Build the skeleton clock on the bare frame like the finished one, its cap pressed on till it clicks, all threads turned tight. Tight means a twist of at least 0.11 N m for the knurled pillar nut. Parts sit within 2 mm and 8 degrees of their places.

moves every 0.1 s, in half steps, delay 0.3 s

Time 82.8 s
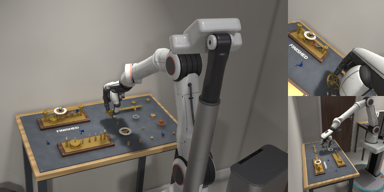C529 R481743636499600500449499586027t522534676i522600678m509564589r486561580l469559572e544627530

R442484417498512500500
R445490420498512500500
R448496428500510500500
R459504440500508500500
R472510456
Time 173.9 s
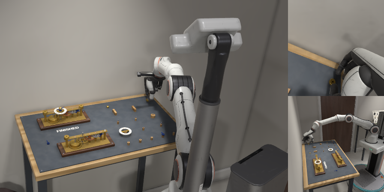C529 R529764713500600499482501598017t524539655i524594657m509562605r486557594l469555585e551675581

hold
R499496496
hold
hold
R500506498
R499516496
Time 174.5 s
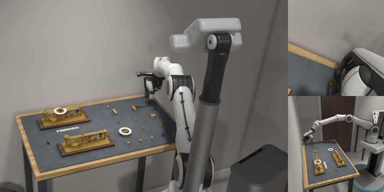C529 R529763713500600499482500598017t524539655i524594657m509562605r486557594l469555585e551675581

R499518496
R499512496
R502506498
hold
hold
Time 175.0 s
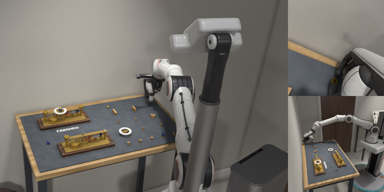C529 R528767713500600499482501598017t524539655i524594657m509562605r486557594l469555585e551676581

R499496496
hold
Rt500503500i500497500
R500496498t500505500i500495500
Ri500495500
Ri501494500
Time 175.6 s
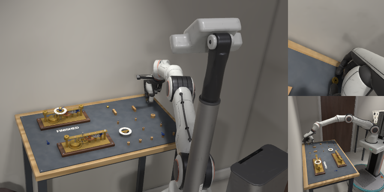C529 R529767712500600499482501598017t524539655i524594657m509562605r486557594l469555585e551676581

Rt500502500i501494500
Ri501494500
Rt500503500i500494500
Rt500503500i500494500
Rt500504500i501494500
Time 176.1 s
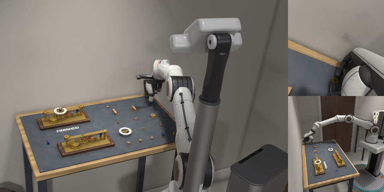C529 R529767713500600499482500598008t524545655i525587657m509562605r486557594l469555585e551676581

Rt500501499i500497498
Rt501505497i501494496m500500497r500501497l501501497
Rt501509495i501492494m500500495r500500496l501501496
Ri502491495r500500496
Rt501511495i502490495m500500495r500500496l501501496
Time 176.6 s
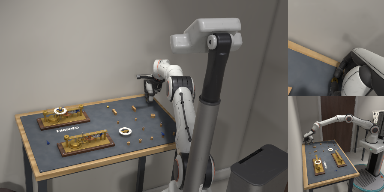C529 R529767713500600499482500598005t524546656i525582658m509561605r486557594l469555585e551676581

Rm500500496r500500496
Rm500500496r500501496l501501497
Rm500500496r500501496l500501497
Rm500500496r500501496l500501497
R499488496m500500496r500501496l500501497
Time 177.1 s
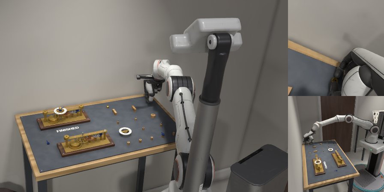C529 R529767713500600499482501598005t525546655i526582657m509562597r486557587l470557578e551676581

R499480494m500501496r500501496l500501497
R490474479500494500500
R481474461500488500500m500502498r499502498
R471470442500482498500
R463472429500478498500
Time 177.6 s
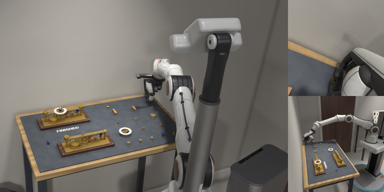C529 R528765712500600499481500598005t525546655i526582657m509562591r486559581l469559573e551673580

R457474418498474498500
R455474409498470498500
R453474407498468498500
R453476407498470498500
R453480407496470501500
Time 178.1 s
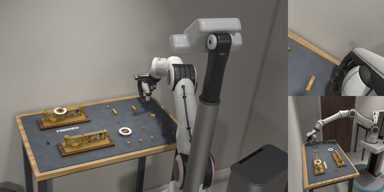C529 R520759697501600500465500594006t525546655i526582657m509564589r486560580l469559573e550658571

R453480407496470501500
R453480409496470499500
R453480409498470498500
R453482407498470500500
R452482405496470501500
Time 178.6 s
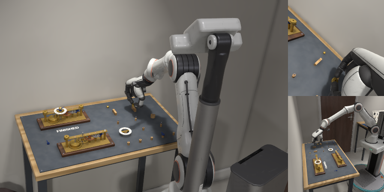C529 R507753669503600501438501578006t525546655i526582657m509564589r486560580l469559573e548640554

R451482407496470499500
R450484405498470498500
R450486405498470498500
R453486407498470498500
R453488407498470500500
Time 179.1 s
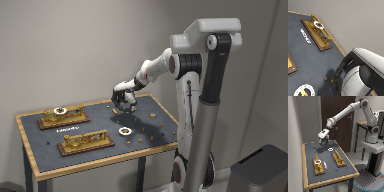C529 R494748644505600502419502558006t525546655i526582657m509564589r486560580l469559573e547631540

R455492410498472500500
R461496422496474501500
R468500437496480501500
R478506455498486500500
R484512468498492500500
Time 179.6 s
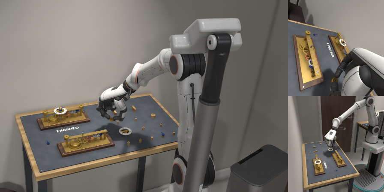C529 R481746620505600505406504534006t525546655i526582657m509564589r486560580l469559573e546626529

R493508485498496500500
hold
hold
hold
hold
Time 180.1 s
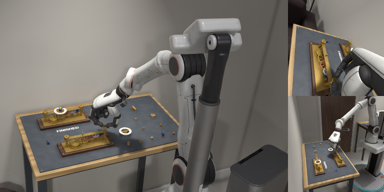C529 R477748611506600504403504525006t525546655i526582657m509564589r486560580l469559573e546625527

hold
R502500500
hold
hold
hold
R502498500498500502500
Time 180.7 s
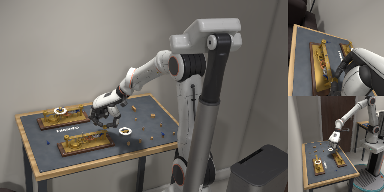C529 R477748611505600504403504525006t525546655i526582657m509564589r486560580l469559573e546626528

R502500500495500505500
R504502499493500505500
R504504501493500505500
R502504502495500505500
R502504500
R502504498
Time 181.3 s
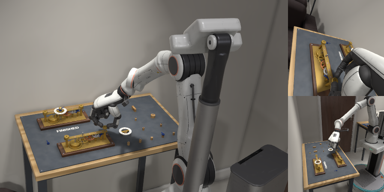C529 R477748611502600500403502525006t525546655i526582657m509564589r486560580l469559573e546626529

R502506498
R502506498
R502504500
R502502498
R502498498
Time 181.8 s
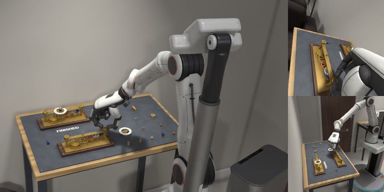C529 R477750611501600498403501525006t525546655i526582657m509564589r486560580l469559573e545627531

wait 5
R502498498500516500500
R502498498500534500500
R502498498500540500500
R502498498500538500500
R502498498502538500500
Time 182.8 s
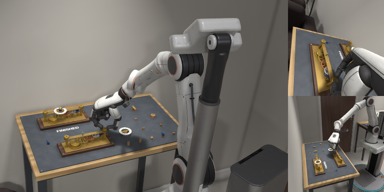C529 R477751611501600498404501529006t524546655i526582658m509564589r486560580l469559573e545627530

R502498498502536500500
R502498498502522500500
hold
R502498498500502500500
hold
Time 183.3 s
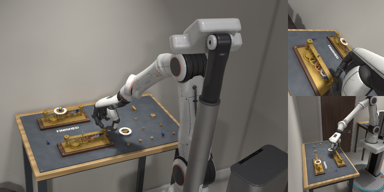C529 R477751611500600498422501563006t524546655i526582658m509564589r486560580l469559573e547624523

hold
R502500498502500500500t501508497i501492496
R504502497t500503499i500497499
R504506497t500499500i500501500
R506512499t500498500i500501500
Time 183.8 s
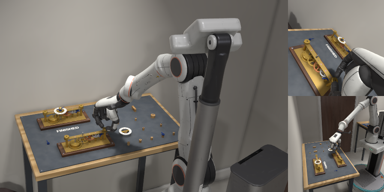C529 R477751611500600498423501564006t524546655i526582658m509564589r486560580l469559573e547624523

R509510496t500497500i500502500
R515506493t500497500i500503500
R533502500t500496500i499505499m500499502r500499502l500499502
R543502513t500499500i499503499m500499508r501496504l501498505
R510500531t500501500i500499497m500497510r500498508l500498504
